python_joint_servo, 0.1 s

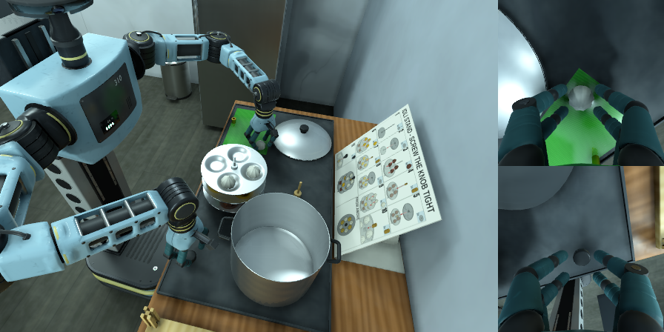R joints 105 63 -110 116 -87 81 -24, 429 -251 866, 0 0 -100, -26 -97 0, 35, tips 19 -26 131, 19 26 131, -19 26 131, -19 -26 131. L joints 78 50 -84 95 -98 88 -95, 501 232 833, 0 0 -100, -77 -64 0, 37, tips 19 27 131, 19 -27 131, -19 -27 131, -19 27 131. Torso joints 619. Base. Camera 630 -539 1556, -14 66 -74, 96 27 5
right.servo_j([1.829, 1.098, -1.925, 2.020, -1.523, 1.406, -0.412])
right.gripper.move(0.035)
right.move_thumb(0.019, -0.026, 0.131)
right.move_index(0.019, 0.026, 0.131)
right.move_middle(-0.019, 0.026, 0.131)
right.move_ring(-0.019, -0.026, 0.131)
left.servo_j([1.368, 0.869, -1.465, 1.663, -1.709, 1.537, -1.653])
left.gripper.move(0.037)
left.move_thumb(0.019, 0.027, 0.131)
left.move_index(0.019, -0.027, 0.131)
left.move_middle(-0.019, -0.027, 0.131)
left.move_ring(-0.019, 0.027, 0.131)
torso.move(0.619)
base.move(0.000, 0.000, 0.000)

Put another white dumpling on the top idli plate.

right.move_index(0.019, 0.026, 0.132)
right.move_middle(-0.019, 0.025, 0.131)
left.servo_j([1.359, 0.871, -1.469, 1.665, -1.717, 1.525, -1.652])
left.gripper.move(0.038)
